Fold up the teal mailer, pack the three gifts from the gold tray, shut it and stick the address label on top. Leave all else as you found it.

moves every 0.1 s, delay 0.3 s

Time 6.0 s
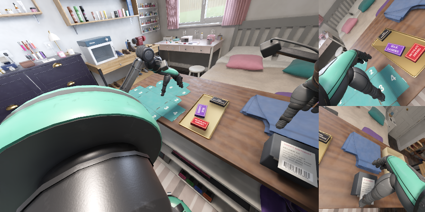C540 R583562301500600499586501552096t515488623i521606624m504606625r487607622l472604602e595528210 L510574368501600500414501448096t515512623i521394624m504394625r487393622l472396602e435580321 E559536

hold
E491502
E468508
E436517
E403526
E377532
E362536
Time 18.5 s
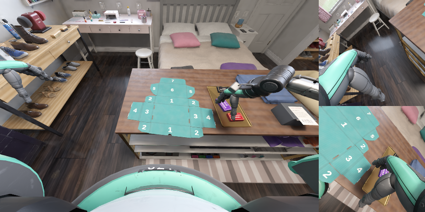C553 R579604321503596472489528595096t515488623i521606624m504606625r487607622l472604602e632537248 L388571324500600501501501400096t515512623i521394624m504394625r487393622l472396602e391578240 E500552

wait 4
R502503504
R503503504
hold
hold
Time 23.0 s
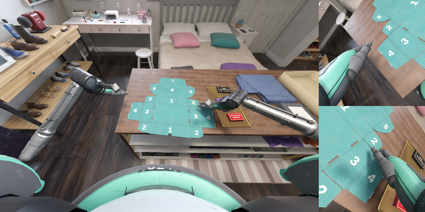C553 R573635329502596471490529595030t557603574i527643597m505654602r482645598l460623585e625561257 L449614335493597477476476406028t555396574i526359600m504347602r482355598l460377585e407589259 E500552

Rt501500500 L524532511
L511532511500501500500
L503527508
Rt501500500 L500519504
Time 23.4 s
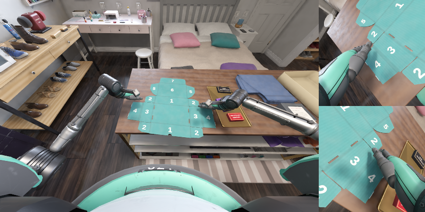C553 R573635329502596471490529595029t554604574i527643597m505654602r482645598l460623585e625561257 L463627339491595472471470409028t555396574i526359600m504347602r482355598l460377585e417593265 E500552

L500511502
L501505502m500499499
Rt497501500 Lm500499498
hold
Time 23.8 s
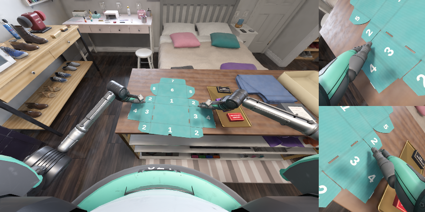C553 R574635329502596471490529595030t556604574i527643597m505654602r482645598l460623585e625561257 L464635340491596472470471409028t555396574i526359600m504346602r482355598l460377585e419594265 E500552

hold
Rt501500500 Lm501501501
Lm501502502
L501503504
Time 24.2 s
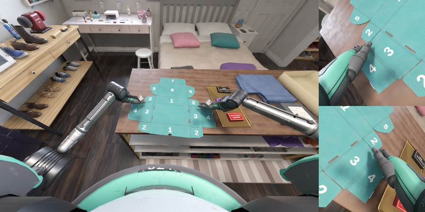C553 R574635329502596471490529595029t554605574i527643597m505654602r482645598l460623585e625561257 L464635340491596473470471409029t555396574i526359600m504345600r482355598l460377585e419594264 E500552

Rt501500500 L502504504m500502502
Lm500502503
Lm500501502
R501503503t497501500
Rt496501500
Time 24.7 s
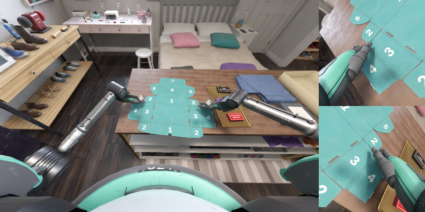C553 R573635329502596471490529595030t556604574i527643597m505654602r482645598l460623585e625561257 L464635341491596473471471409028t555396574i526359600m504347601r482355598l460377585e419594265 E500552

Rt497501500
R502503503t502499500
R502504502t502499500
R501505502
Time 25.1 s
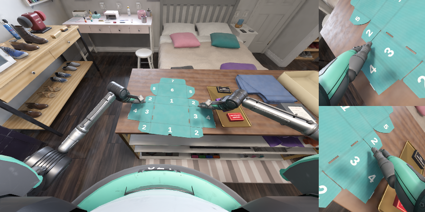C553 R573635329502596471490529595029t554605574i527643597m505654602r482645598l460623585e625561257 L464635341491596473471472409028t555396574i526359600m504347602r482355598l460377585e419594265 E500552

R501504498m500501499 L500504498
R501504493m500501498 L500504492
R499504489 L501503487
R497504488500499500500m500498502 L500503483m501503503
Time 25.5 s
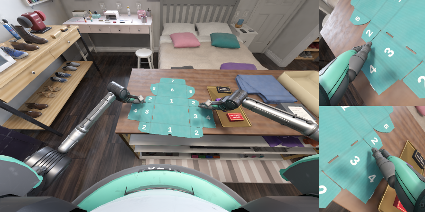C553 R573636329502596471490529595030t555604574i527643597m504654601r482645597l460623585e625561257 L464635341491596473471472409028t555396574i526359600m504346602r482355598l460377585e418594264 E500552

R490504487499498500500m500499500 L495504480498499501500
R481504487499497500500m500498501 L488504479498498500500m501504504
R476504487499496500500m501500499 L482504479498497500500
R476504487498496500500m502499501 L479504479498497500500i500497496
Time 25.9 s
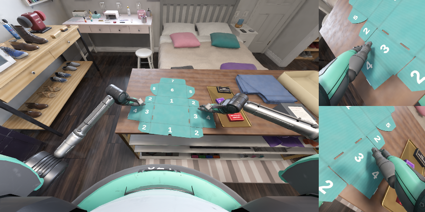C553 R572636323503596472489528595030t555604574i527643597m504654601r482645597l460623585e626559254 L464635335491596473471472409029t555396574i526359600m504346601r482355598l460377585e415595258 E500552

R476505487498496500500m503500499 L478504480498496501500m499504505
R477504487498496500500m503499500 L478504480498496501500i500497495m498504505
R484504488498496500500m504500498 L479504480498496501500i500497495
R493504489m504501497 L480504480498497500500i501497494m498505506
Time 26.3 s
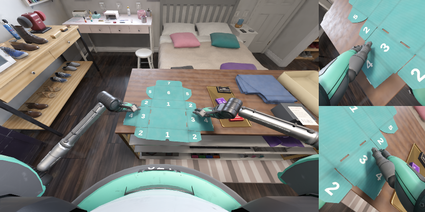C553 R562636317504596473485528595030t555604574i527643597m502653602r482645597l460623585e625562255 L456636325493596473474472407029t555396574i527359600m506346600r482355598l460377585e407592248 E500552

R499504493m504502495 L486503483498498500500
Rm502502495 L494503487m498506507
R501504501498500500500m501502495 L499504493497499501500i500498498
Rm500501495 L501504498
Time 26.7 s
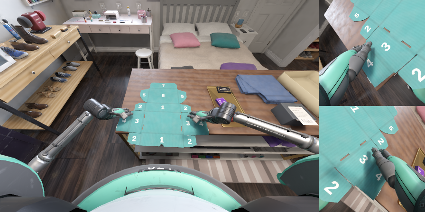C553 R557636312505596473481527594030t555604574i527643597m505654601r482645597l460623585e625563254 L447636316494596474478473406029t555396574i526358599m505345600r482355598l460377585e400588238 E500552

Rm500500498 Li500498497m499505506
Rm499499502 Li500498497
Rm498498505 Li500499499
R501502501m498498506 L500504499i500501501m500504505
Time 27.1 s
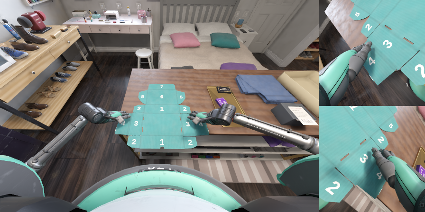C553 R556637311505596472481528594031t555604574i527643597m506656595r482645597l460623585e625563254 L447636313494596473479473406030t555396574i527356597m503345601r482355598l460377585e399587237 E500552

R501503499m499498504 L500504497m500505505
R502504497m499498503 L500504496i500501501m501506506
R502504496m499497504 L501503496
R501503497 L501504497m501507507
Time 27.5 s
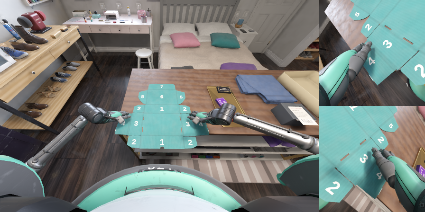C553 R556637311505596472481528594031t555604574i527643597m505656597r482645597l460623585e625563254 L447636313494596473479472406031t555396574i527355595m503345600r482355598l460377585e399587236 E500552

L501504499m501507507
Rm500495506
Rm500494507
R501502502m500493508 L501503501m501507507
